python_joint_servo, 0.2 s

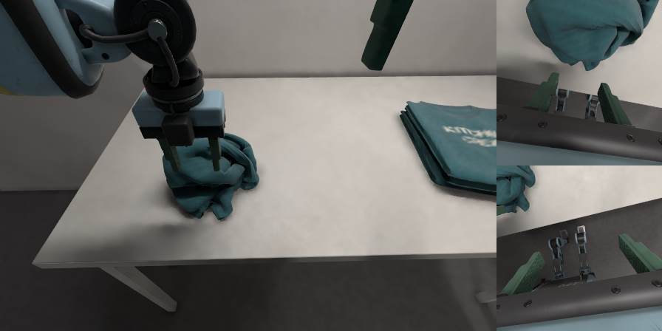R joints 157 36 -76 100 -53 115 -104, 399 -166 1156, 0 0 -100, 0 -100 0, 110. L joints 144 27 -96 103 -71 89 -104, 474 82 953, 0 0 -100, 0 -100 0, 58. Torso joints 316. Base. Head -1 47. Camera 222 -2 1216, 68 -1 -73, -2 -100 0
right.servo_j([2.747, 0.626, -1.335, 1.750, -0.929, 2.010, -1.809])
right.gripper.move(0.110)
left.servo_j([2.508, 0.463, -1.676, 1.805, -1.241, 1.551, -1.818])
left.gripper.move(0.058)
torso.move(0.316)
base.move(0.000, 0.000, 0.000)
head.move(-0.019, 0.823)

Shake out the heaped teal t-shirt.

left.servo_j([2.467, 0.409, -1.713, 1.813, -1.285, 1.482, -1.769])
